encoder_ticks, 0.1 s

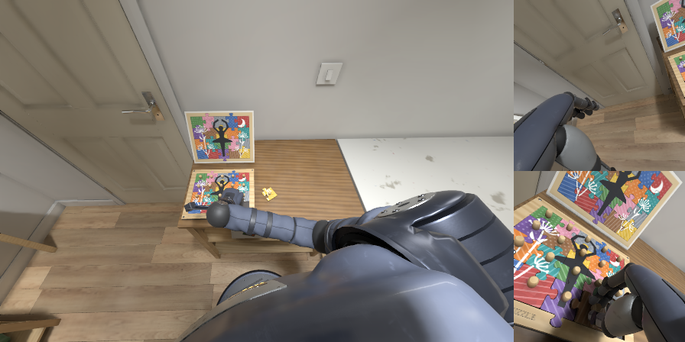R joints 13 11 -53 103 -22 -98 82, 440 -70 36, 4 -2 -100, 84 -55 5, 7, tips 15 36 124, 23 57 126, 6 60 125, -10 40 65, -21 39 58. L joints 48 117 -36 143 89 -55 42, 351 356 385, 0 0 -100, -100 0 0, 96, tips 15 12 123, 21 -106 124, 4 -106 125, -13 -107 122, -28 -104 102. Torso joints 796. Base. Head -26 54. Camera 116 -32 698, 53 -26 -81, -44 -90 0
2201,2174,1443,3220,1794,933,2980,7,15,36,124,23,57,126,6,60,125,-10,40,65,-21,39,58,2595,3379,1635,3671,3058,1423,2523,96,15,12,123,21,-106,124,4,-106,125,-13,-107,122,-28,-104,102,796,0,0,2048,1754,2662

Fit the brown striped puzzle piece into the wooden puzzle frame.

2200,2173,1442,3212,1792,940,2984,5,15,38,124,24,57,125,6,59,125,-10,40,65,-21,39,58,2595,3379,1636,3671,3058,1422,2523,96,15,12,123,21,-106,124,4,-106,125,-13,-107,122,-28,-104,102,796,0,0,2048,1754,2662
